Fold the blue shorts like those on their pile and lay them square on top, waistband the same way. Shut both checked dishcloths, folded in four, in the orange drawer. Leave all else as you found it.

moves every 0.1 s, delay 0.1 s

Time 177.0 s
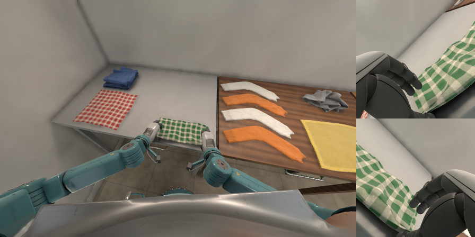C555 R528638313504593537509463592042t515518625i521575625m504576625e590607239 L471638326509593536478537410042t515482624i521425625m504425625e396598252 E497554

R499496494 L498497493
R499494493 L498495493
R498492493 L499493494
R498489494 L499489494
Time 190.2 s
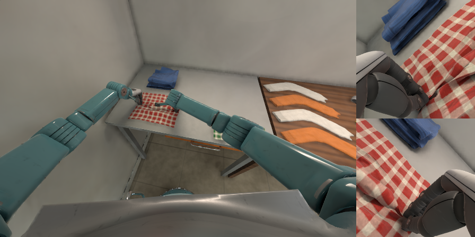C555 R495640367500600500519500598000t516538625i521552626m507553626e547584296 L437640381500600500480500402000t513453622i521453624m504452624e413579289 E497554

R502485500 L500485500
R502483500 L501483500
R503482500 L502483500
R503483500 L501483500
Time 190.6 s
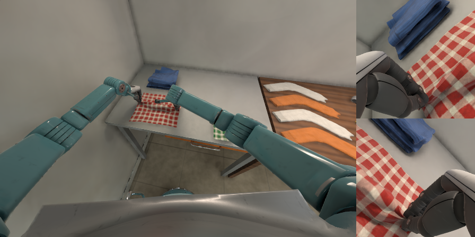C555 R496634368500600500519500598000t516538625i521552626m507553626e549583297 L437634381499600500481500402000t513453622i521453624m504452624e410578289 E497554

R502484499 L501484500
R501487499 L501486500
R501489500 L501489500
R501494500 L500494500
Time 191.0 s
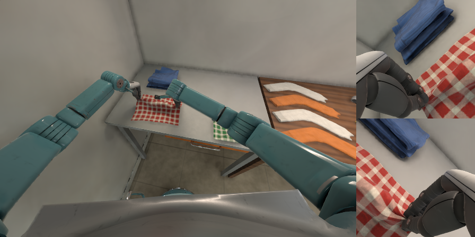C555 R497628367500600500519500598000t516538625i521552626m507553626e551581298 L438628381499600500481500402000t513453622i521453624m504452624e409576289 E497554

hold
hold
R500494500 L500494500
R500488501502500499500 L499488501501500499500
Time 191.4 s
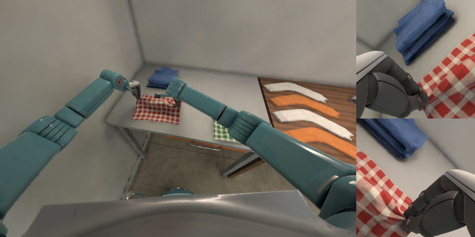C555 R497626367500600500519500598000t516538625i521552626m507553626e551581298 L438626381500600500481500402000t513453622i521453624m504452624e408576289 E497554

R500484502 L499484501502500499500
R501483501502500499500 L500483501503501499500
R502481501503501500500 L501481502503501500500
R504480502503501500500e507493504 L503480502503500500500
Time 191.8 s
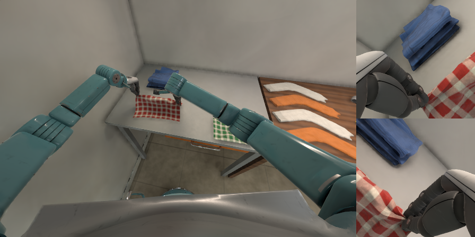C555 R497619368501600504520496598000t516538625i521552626m507553626e552579300 L438619382501600504480504402000t513453622i521453624m504452624e406574289 E497554

R507479502503500499500 L506479501503500499500
R510478502503500499500 L509479501503500499500
R514480501503501499500 L513480501503501499500
R518481502503501499500 L517480501504501499500e500495503
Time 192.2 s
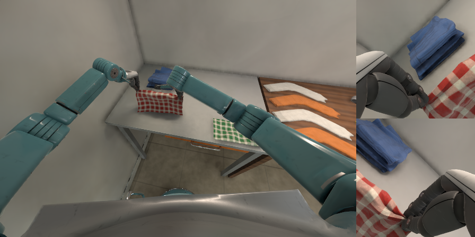C555 R501610369502600508521491597000t516538625i521552626m507553626e557577301 L441610383502600509479509403000t513453622i521453624m504452624e405573289 E497554

R522483502504500499500 L521482500504500499500
R524485501504500499500 L524485499503500500500
R527489500 L527490498502501500500
R528492499502500500500 L528492498502501499500
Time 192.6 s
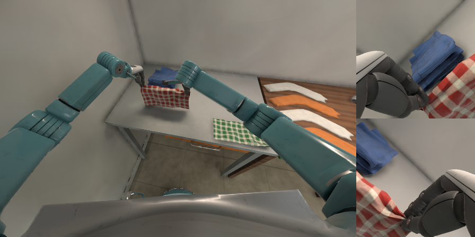C555 R511604370503599513521486597000t516538625i521552626m507553626e566577301 L451604382503599513479514403000t513453622i521453624m504452624e407572291 E497554

R528495498502500500500e527500495 L528495498502500499500
R528498497502500499500e527500494 L528497498503500500500
R528501497502500499500e526501492 L528500497
R527503497502500499500 L527503497502500499500
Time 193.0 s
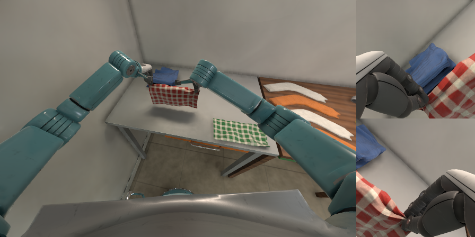C555 R523603369504599517521483596000t516538625i521552626m507553626e577577298 L463602382503599517479517404000t513453622i521453624m504452624e413573293 E497554

R526504497 L525505497502500499500
R524505496501500500500 L523506496
R521505497502500500500 L521505497501500500500
R519506497 L519505497502500500500
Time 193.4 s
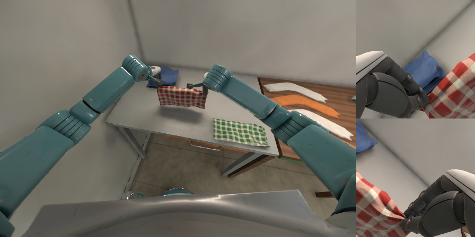C555 R534605367504598519520481596000t516538625i521552626m507553626e586579294 L473604380504598519479519404000t513453622i521453624m504452624e419575294 E497554

R517505498 L517506497
R514505498501500500500 L514505498
R509503499 L508503499
R503501499
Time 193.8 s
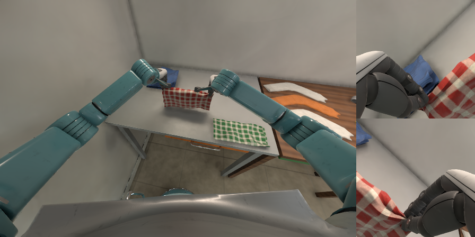C555 R539606367504598520520479596000t516538625i521552626m507553626e590579291 L479606379504598520479520404000t513453622i521453624m504452624e422577294 E497554

hold
hold
hold
hold
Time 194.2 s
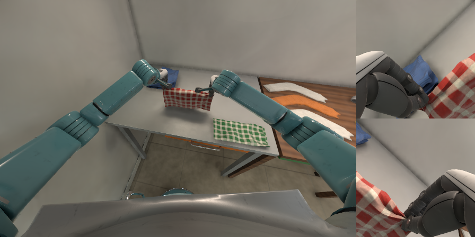C555 R539606366504598520520479596000t516538625i521552626m507553626e591579290 L479606379504598520479520404000t513453622i521453624m504452624e423577294 E497554

hold
hold
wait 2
R500505499 L500505499501500500500
R500511498501500499500 L499510498
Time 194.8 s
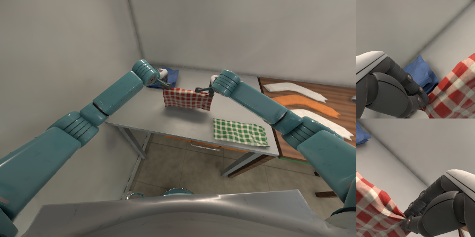C555 R539607366504598520520479596000t516538625i521552626m507553626e591580290 L479607379504598520479521404000t513453622i521453624m504452624e422577293 E497554

R500515497502500499500 L499514497502500499500
R500515497 L498515497
R499516494502500500500e503505494 L498517494502500500500
R499517492 L498517492502500500500e493509492
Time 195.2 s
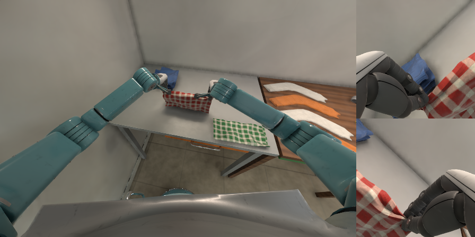C555 R539614365505597523520477595000t516538625i521552626m507553626e592582288 L479613378505597523479523405000t513453622i521453624m504452624e421581290 E497554

R498517489502500499500 L497518489502500500500e491510490
R497517486502500499500 L497517486502500499500
R496516483503500500500 L496516483503500499500
R496516480502500500500 L496515481
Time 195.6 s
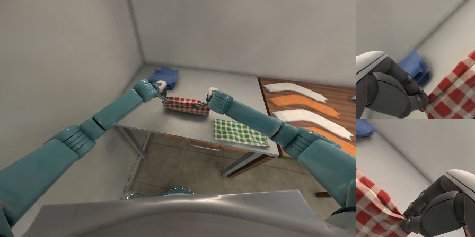C555 R538621359505596526520473594000t515538625i521552626m507553626e593586283 L478620372506596526479527406000t513453622i521453624m504452624e417586285 E497554

R496515479502500499500 L495515479502500500500
R496514478502500499500 L495515478502500500500
R495514478502500499500 L495515478502500500500
R495514479503500499500 L495514479502500499500
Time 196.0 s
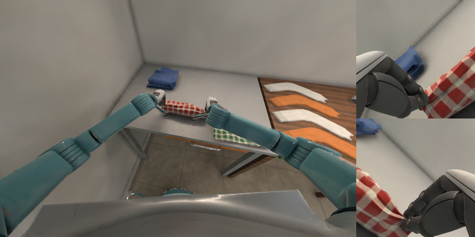C555 R536626351506596529520471593000t515538625i521552626m507553626e593589279 L476626364506596529479530407000t513453622i521453624m504452624e414591279 E497554

R496514479 L496513479503500499500
R496513479502500500500e502506490 L496513480
R496512480502500500500 L496512480502500500500
R496511481502500499500 L495512481502500500500e490506484
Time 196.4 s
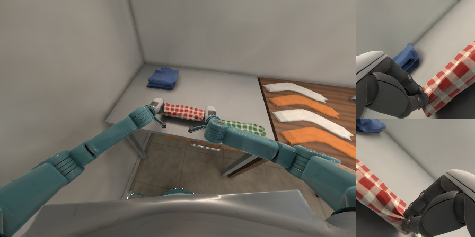C555 R534632342507594533520467592000t515538625i521552626m507553626e594593273 L474632355507594533480533408000t513453622i521453624m504452624e409597269 E497554

R496511481502500499500 L495511481502500500500e491505484
R496510482 L496510482502500500500e492505484
R496509483501500500500 L497509484
R497508485501500500500 L497508485501500499500
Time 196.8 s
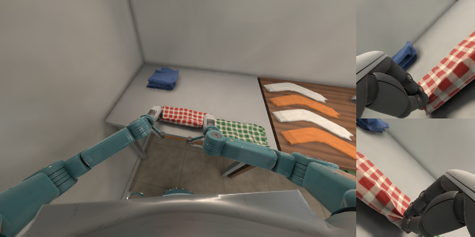C555 R533636334507593535520464591000t515538625i521552626m507553626e593596269 L472636347507593535480536409000t513453622i521453624m504452624e405599263 E497554

R497507487501500500500 L496507486
R498506488501500500500 L497506488501500500500
R499503493 L499503494
hold
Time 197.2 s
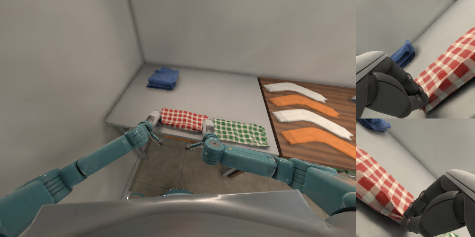C555 R532639330507593536520463591000t515538625i521552626m507553626e593598267 L471639343508593536480537409000t513453622i521453624m504452624e404600259 E497554

hold
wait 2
R500500500t504537481i497477488m498488493 Lt506474486i498518490m501509495
Rt502516492i499496497m497500497 Lt503495496i499500498m500494499
Rt500490499i500516501m497516500 Lt502519501i501480501m499481501
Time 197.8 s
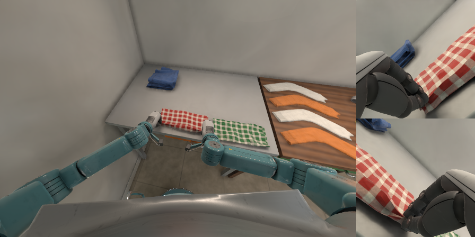C555 R532639329507593536520463591000t516538625i522552626m507554626e593598266 L471639343508593536480537409000t514453622i521451625m507450625e404600258 E497554

Rt499480499i499521500m498516499 Lt502526502i500477501m498476500
Rt500476500i500522499m498519500 Lt502528503i501482501m499481501
Rt500484500i500514499 Li500487500m499489500
Rt500495500i500506499m499506500
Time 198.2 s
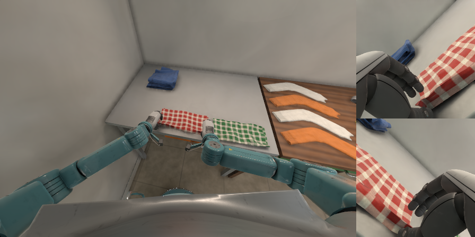C555 R532639329507593536520463591041t515518624i521574625m504573625e593598266 L471639343508593536480537409036t515479624i522429626m504427625e404600258 E497554

Ri500501500 Lt500502500
Lm500499500
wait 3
R500499499 L500499499
L499499498
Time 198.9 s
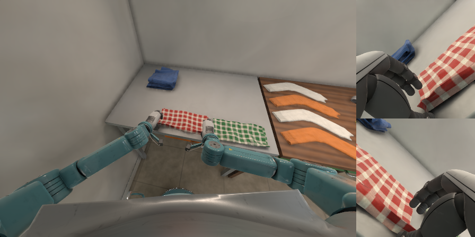C555 R532639329507593536520463591042t515518624i521575625m504575625e593598266 L471638342508593536480537409041t515481624i522425625m504425625e403600258 E497554

R499499497 L499499497
R499499496 L499499496
R499498495 L499498495
R499497494 L499497494
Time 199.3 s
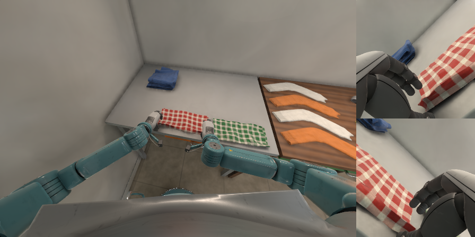C555 R531638328507593536520463591042t515518624i521575625m504575625e593598266 L471638341508593537480537409041t515481624i522425625m504425625e403600257 E497554

R499496493 L499496493
R498494493 L499494493
R498491494 L498491493
R498487494 L498487494
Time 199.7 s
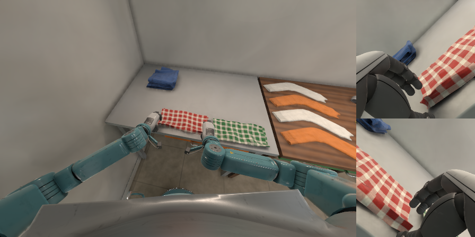C555 R531635325507593536520463591042t515518624i521575625m504575625e593599265 L470635338508593537480537409041t515481624i522425625m504425625e401600256 E497554

R500486493501499499500e503497503 L499486494501500500500
R504486493503497499500 L500485494502500499500
R507485492505495499500 L500485494504500499500
R508483491506494499500 L499483493505499499500
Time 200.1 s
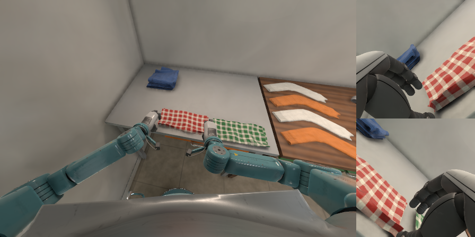C555 R532629322507591540515459590042t515518624i521575625m504575625e597596265 L470629335509591539480540411041t515481624i522425625m504425625e399599254 E497554

R508481490507494499500 L499481492505499499500e494498496
R509480490507493500500 L500480492505500499500
R509482491507493500500 L500481493505500499500
R508485492506494499500 L500484494505500499500
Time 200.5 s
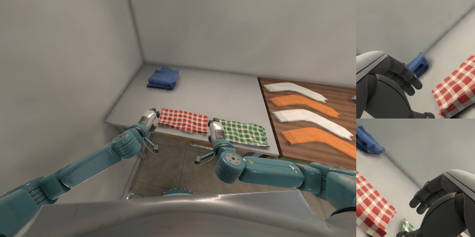C555 R535621318503587550506450586042t515518624i521575625m504575625e605591261 L469621332510588546482547414041t515481624i522425625m504425625e397599252 E497554

R505489494504496499500 L500489496
hold
hold
hold
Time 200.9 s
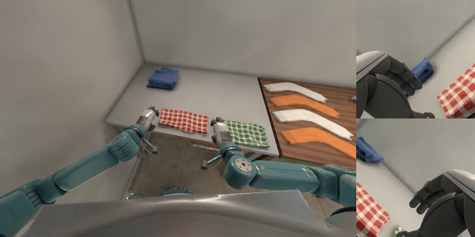C555 R537618317502585553503447585042t515518624i521575625m504575625e608589260 L469618331510587548482550415041t515481624i522425625m504425625e396599252 E497554

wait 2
B496495497
B489487491
L502499499501500500500 B481477484
B473469479
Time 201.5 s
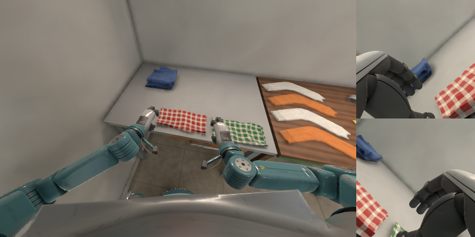C555 R537618317502585553503447585042t515518624i521575625m504575625e609589259 L470618331511587548482549415041t515481624i522425625m504425625e397598251 E497554

R502500499 B467462474
B463457471
B460453468
B458451467
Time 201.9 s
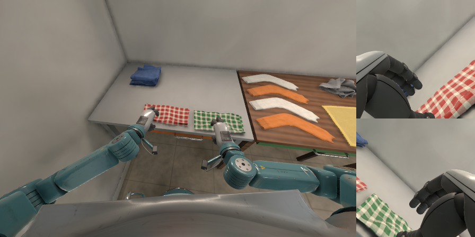C555 R537618317502585553503447585042t515518624i521575625m504575625e612589256 L470618332510587549482550415041t515481624i522425625m504425625e400599250 E497554

B459452467
B461455468
L499500500 B464458471
B468463475
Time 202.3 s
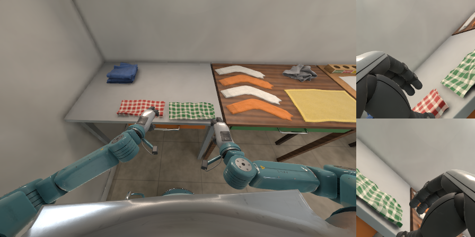C555 R537618317502585553503447585042t515518624i521575625m504575625e611589257 L469618332510587549482550415041t515481624i522425625m504425625e399599251 E497554

B475471480
B482479485
B490488492
hold
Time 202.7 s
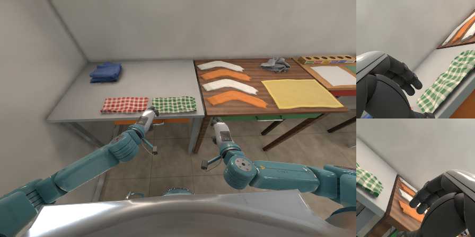C555 R537618317502585553503447585042t515518624i521575625m504575625e608589260 L469617332510586549482550415041t515481624i522425625m504425625e396599251 E497554

hold
hold
hold
hold
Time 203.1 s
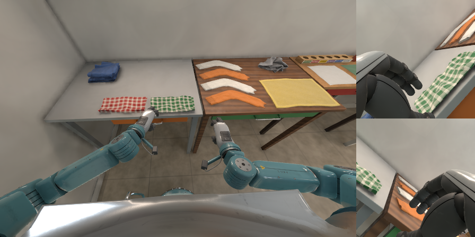C555 R537618317502585553503447585042t515518624i521575625m504575625e609589260 L470618331510587549482550415041t515481624i522425625m504425625e396599251 E497554

hold
hold
R500501500e499504496 L500501500e502504497
R500507500e497516485 L500507500e508515490
